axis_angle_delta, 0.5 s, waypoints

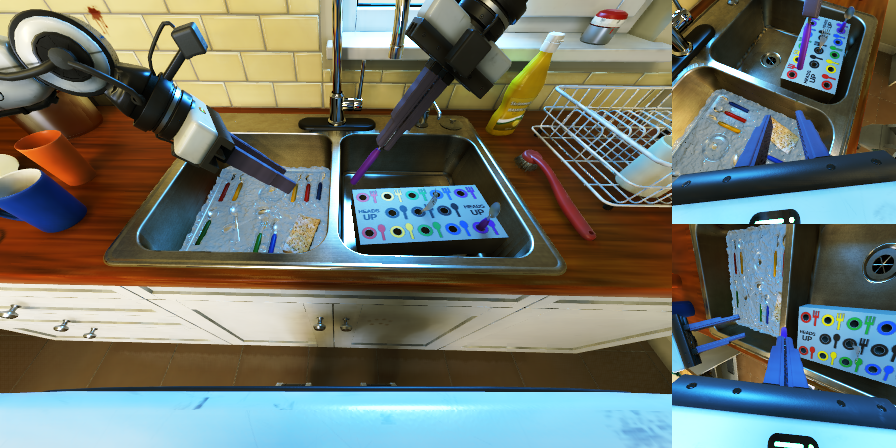R 488 -84 279, -10 51 -85, -9 -86 -51, 2. L 461 99 219, 22 -59 -77, -87 -48 12, 40. Base. Head 0 52. Camera 145 0 489, 62 0 -79, 0 -100 0

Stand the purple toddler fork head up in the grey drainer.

right position: 1.5 -11.7 -0.4; rotation: -0.98 -0.19 0.06 18.4; gripper: 0.0
left position: -0.8 3.7 -7.7; rotation: 0.39 0.46 0.80 39.2
base: 0.0 0.0 0.0
